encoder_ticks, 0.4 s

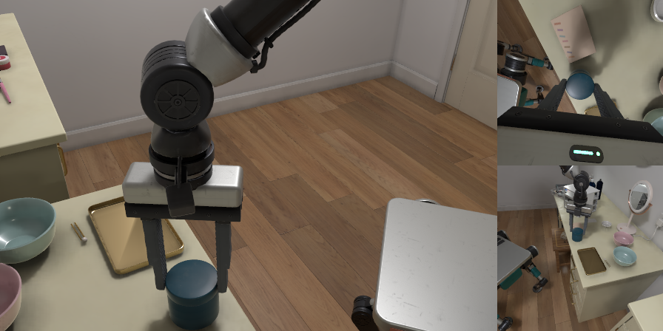R joints -43 58 -13 75 15 49 102, 516 345 61, 0 0 -100, 97 24 0, 68. Torso joints 205. Camera 318 754 543, 24 -79 -56, -96 -30 1
1563,2711,1899,2896,2217,2607,3203,68,205

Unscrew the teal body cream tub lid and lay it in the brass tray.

1647,2715,2040,2894,2055,2585,2664,58,204
